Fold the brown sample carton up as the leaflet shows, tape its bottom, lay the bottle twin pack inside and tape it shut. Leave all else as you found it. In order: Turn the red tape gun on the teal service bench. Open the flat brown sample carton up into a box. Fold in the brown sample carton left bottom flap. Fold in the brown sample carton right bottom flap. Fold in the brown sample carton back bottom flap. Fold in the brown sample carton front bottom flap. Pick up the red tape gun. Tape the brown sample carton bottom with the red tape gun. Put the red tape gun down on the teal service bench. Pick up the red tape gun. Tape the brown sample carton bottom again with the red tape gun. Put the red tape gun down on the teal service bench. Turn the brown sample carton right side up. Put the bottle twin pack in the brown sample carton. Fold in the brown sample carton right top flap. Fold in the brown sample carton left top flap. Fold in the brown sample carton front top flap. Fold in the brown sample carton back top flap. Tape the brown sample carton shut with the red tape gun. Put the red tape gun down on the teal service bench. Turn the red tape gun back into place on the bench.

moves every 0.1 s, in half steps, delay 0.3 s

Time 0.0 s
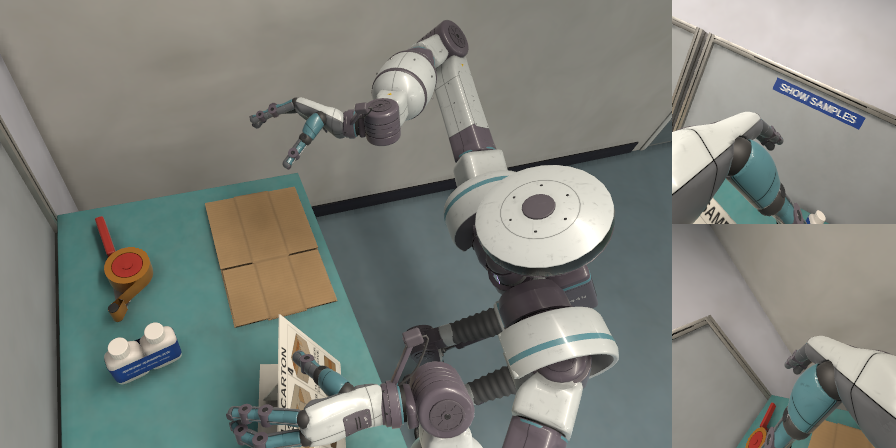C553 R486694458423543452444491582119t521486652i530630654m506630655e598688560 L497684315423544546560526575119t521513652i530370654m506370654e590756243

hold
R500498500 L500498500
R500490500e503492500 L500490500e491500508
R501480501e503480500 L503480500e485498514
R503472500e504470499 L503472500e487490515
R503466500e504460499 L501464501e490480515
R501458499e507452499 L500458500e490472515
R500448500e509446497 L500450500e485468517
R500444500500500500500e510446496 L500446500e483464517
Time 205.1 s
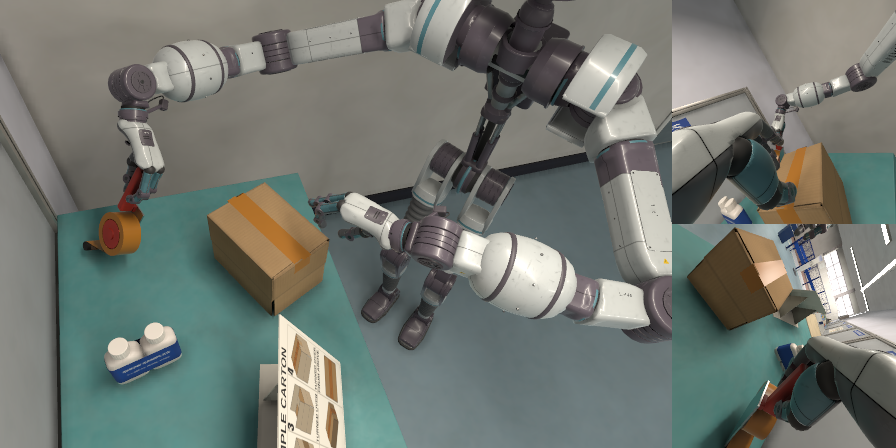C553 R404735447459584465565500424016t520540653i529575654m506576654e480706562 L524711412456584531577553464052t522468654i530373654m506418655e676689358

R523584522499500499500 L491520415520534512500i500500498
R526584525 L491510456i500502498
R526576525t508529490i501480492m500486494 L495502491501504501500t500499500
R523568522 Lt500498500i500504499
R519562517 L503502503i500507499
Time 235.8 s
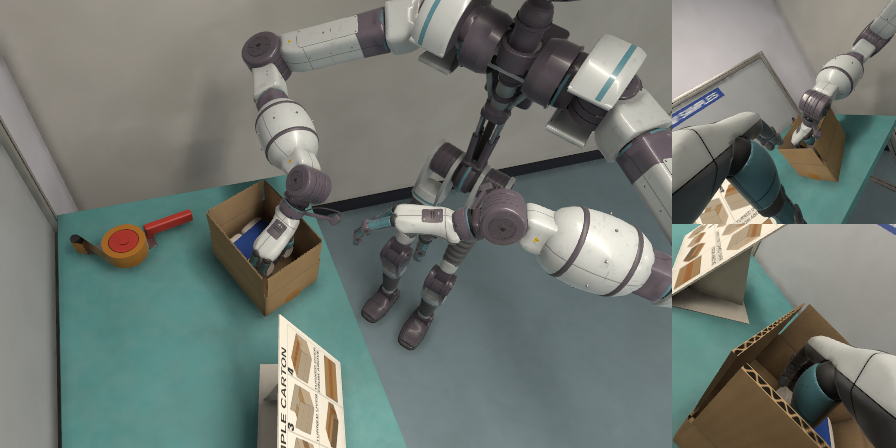C553 R488768420488599504436495423031t520532653i530584654m506584655e476703548 L553708401469595504594531487119t522514652i530372654m505370654e703669359

Rm500501500
Rt500498500i500503501
Rt500498500i500502500m500502500
Rt500496500i500504500m500504500
Rt500496500i500504500m500506500
Rt501497500i500503500m500507500
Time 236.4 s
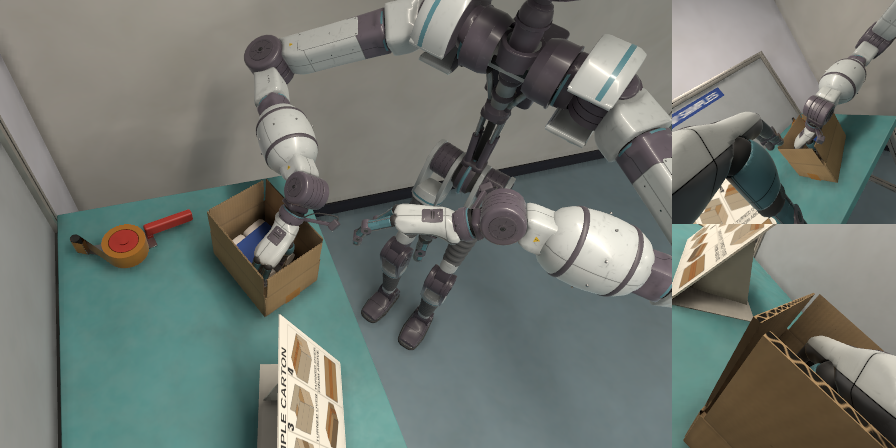C553 R489773419491600501436495423034t520530653i529585655m506584655e477706549 L553708401469595504594531487119t522514652i530372654m505370654e703669359

Rm500506500
hold
hold
hold
hold
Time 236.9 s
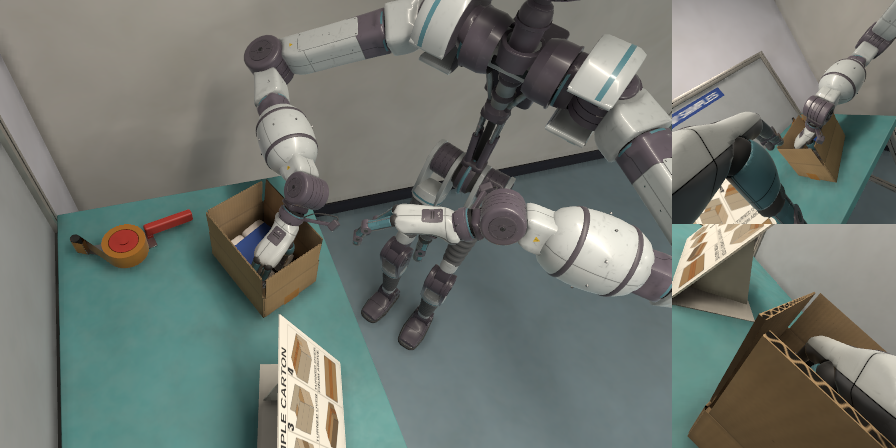C553 R489773419491600501436495423044t521526653i530590655m506591654e477706549 L553708401469595504594531487119t522514652i530372654m505370654e703669359

hold
Rm500501500
hold
Rm501500500
hold
hold
hold
Rm499499500
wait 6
Rm500499500
hold
hold
hold
hold
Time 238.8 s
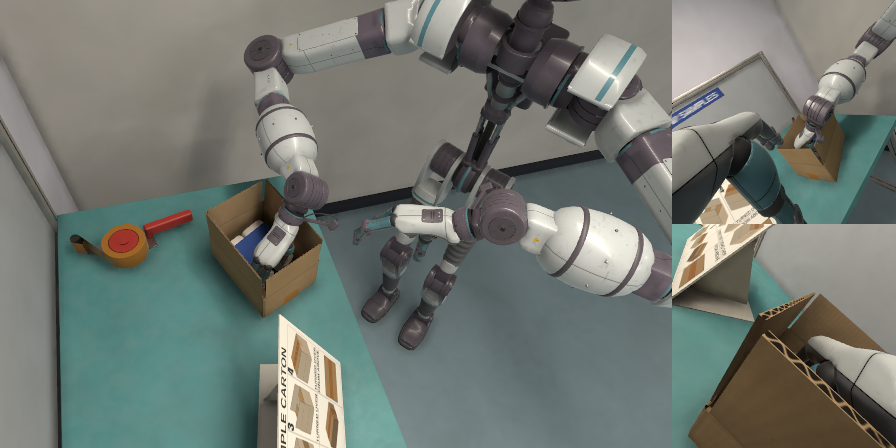C553 R489773419491600501436495423043t521526653i530590655m506590655e477706549 L553708401469595504594531487119t522514652i530372654m505370654e703669359

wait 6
Rm501499499
hold
hold
hold
hold
Rm500500501
Rm499500501
hold
hold
Re511518506
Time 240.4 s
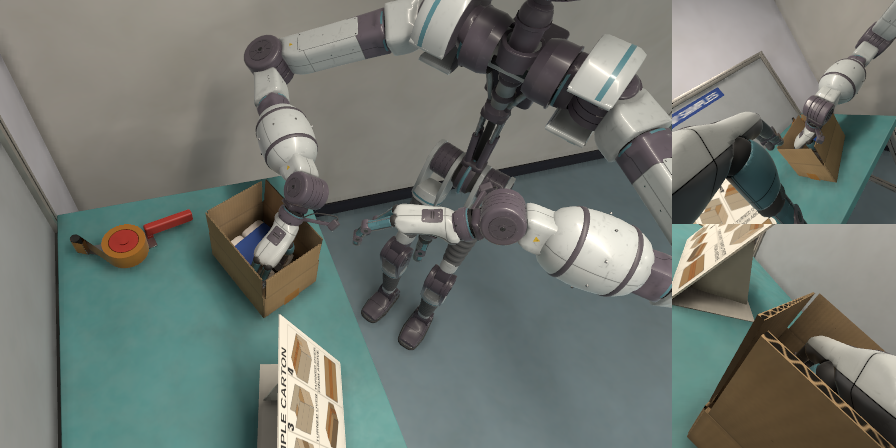C553 R489773419491600501436495423043t521526653i530590655m506590654e477706549 L553708401469595504594531487119t522514652i530372654m505370654e703669359

Re521540510
Re529552513
Rm500501500e531554512
Re534554512
Re537556509
Rm500501499e541558508
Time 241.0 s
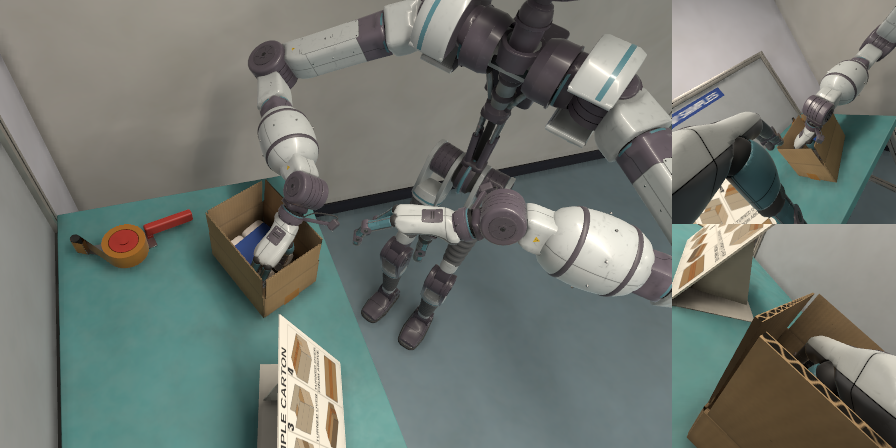C553 R489773419492600501436496423043t521526653i530590655m506589655e481712550 L553709401469595504594531487119t522514652i530372654m505370654e703669359

R499502501e542558507
Re545560504
Rm501501500e548560501
Re552560500
R500502500e555560497
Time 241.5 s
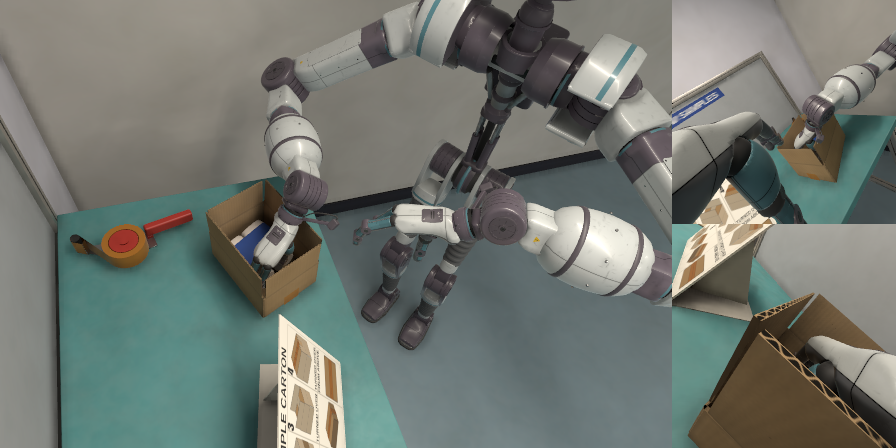C553 R489773419492600501436496423043t521526653i530590655m506590654e490726552 L553708401469595504594531487119t522514652i530372654m505370654e703669359

Re554556496
hold
R500502500m499499501e517516500
hold
R500502500
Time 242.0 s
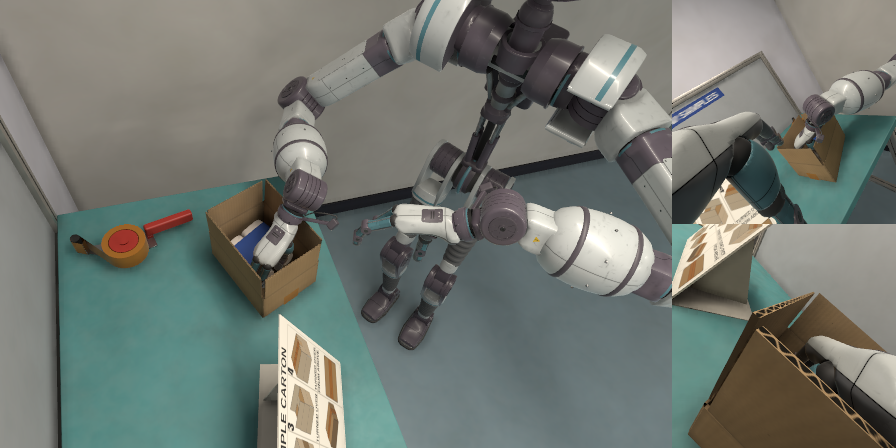C553 R489773419492600501436496423044t521526653i530590655m507590654e503741552 L553708401469595504594531487119t522514652i530372654m505370654e703669359

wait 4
Rm500500499
hold
hold
R500496500
R501468504497500500500
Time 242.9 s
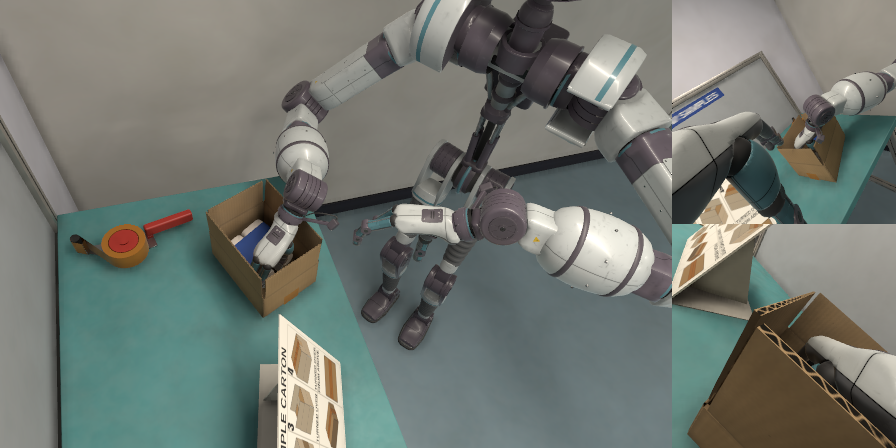C553 R489773419492600501437496423043t521526653i530590655m506590655e505742551 L553708401469595504594531487119t522514652i530372654m505370654e703669359

R501434507496500498500
R500408508497502497500
R500400508499504496500
R501396507499504496500
R500392506499504496500e470470471
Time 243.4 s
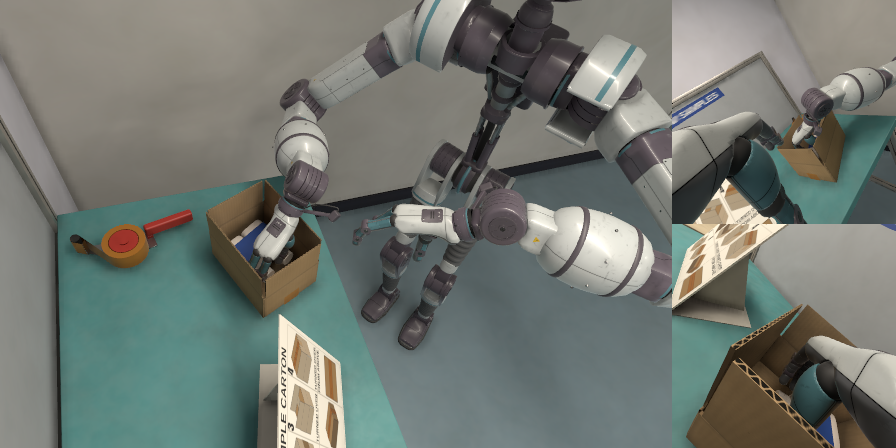C553 R489764419492600499436494423043t521526653i530590655m506590654e503741552 L553708401469595504594531487119t522514652i530372654m505370654e703669359

R500392506499504496500e467468465
R497390508499504496500t500502500i500496499m500499500 L493500501500502500500
R494402514499500496500t500505500i500493499m500496500 L464508509503516506500
R483410519493494498500 L432508518505532511500
R459440536484478501500t500504500i500496500m500496500 L413512522508540514500
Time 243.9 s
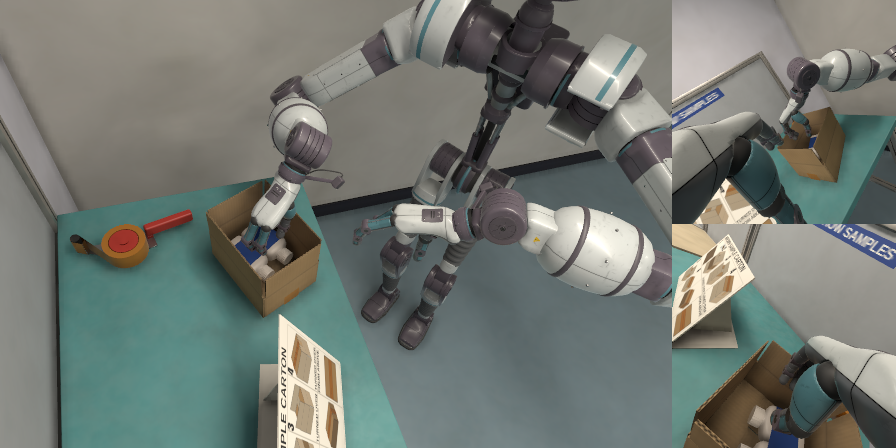C553 R489737421496600497433495426043t521526653i530590655m506590654e496734546 L553708401469595504594531487119t522514652i530372654m505370654e703669359

R439468552476462506500t500504500i500496500m500496500 L407512525509542516500
R430484566472454508500t500504500i500496500m500496500 L409512526509540516500
R433488569469454508500t500504500i500496500m500496500 L414510526508540514500
R436496566470458506500t500504500i500496500m500496500e535468641 L423508521508536514500
R439508561473460506500t500504500i500496500m500496500e553506602 L427510517508534514500
